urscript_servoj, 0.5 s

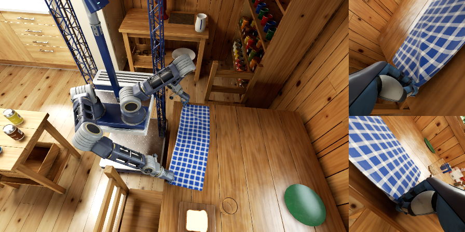R joints -25 71 43 85 -81 12 26, 533 397 30, 0 0 -100, 11 99 0, 0, tips 12 31 105, 18 41 105, 3 45 107, -10 38 102. L joints 110 58 -36 127 -63 -62 23, -54 458 29, 0 0 -100, -10 -99 0, 0, tips 14 -32 104, 18 -41 105, 3 -38 104, -10 -38 102. Torso joints 527. Camera 866 434 1116, -59 -3 -81, -9 100 2
servoj([-0.4373, 1.2476, 0.7584, 1.4921, -1.4192, 0.2161, 0.4574]) # right
rq_move(255) # right
set_thumb([0.012, 0.031, 0.105]) # right
set_index([0.018, 0.041, 0.105]) # right
set_middle([0.003, 0.045, 0.107]) # right
set_ring([-0.010, 0.038, 0.102]) # right
servoj([1.9224, 1.0093, -0.6329, 2.2198, -1.0999, -1.0758, 0.4090]) # left
rq_move(255) # left
set_thumb([0.014, -0.032, 0.104]) # left
set_index([0.018, -0.041, 0.105]) # left
set_middle([0.003, -0.038, 0.104]) # left
set_ring([-0.010, -0.038, 0.102]) # left
set_torso([0.527])

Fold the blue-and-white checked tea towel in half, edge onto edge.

servoj([-0.4376, 1.2479, 0.7591, 1.4915, -1.4185, 0.2175, 0.4561]) # right
rq_move(111) # right
set_thumb([0.013, 0.009, 0.104]) # right
set_index([0.018, 0.068, 0.104]) # right
set_middle([0.003, 0.067, 0.105]) # right
set_ring([-0.011, 0.067, 0.103]) # right
rq_move(106) # left
set_thumb([0.012, -0.008, 0.104]) # left
set_index([0.018, -0.069, 0.105]) # left
set_middle([0.004, -0.068, 0.105]) # left
set_ring([-0.011, -0.068, 0.102]) # left
